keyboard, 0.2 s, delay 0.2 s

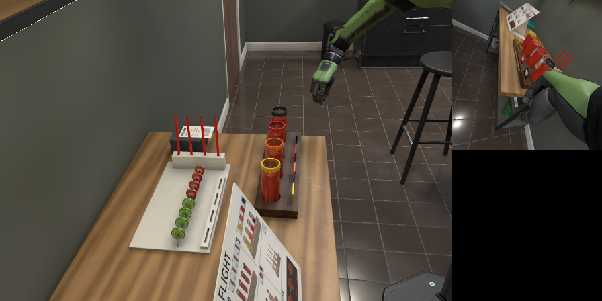R 321 700 1393, -8 100 -4, -64 -8 -76, 20, tips 14 29 125, 21 64 126, 4 64 125, -10 40 66. Base. Camera 1644, -3 55 84, 100 6 0

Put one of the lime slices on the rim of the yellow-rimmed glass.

> z35 thumb 1 -26 -1 index -5 25 -2 middle 1 -15 -36
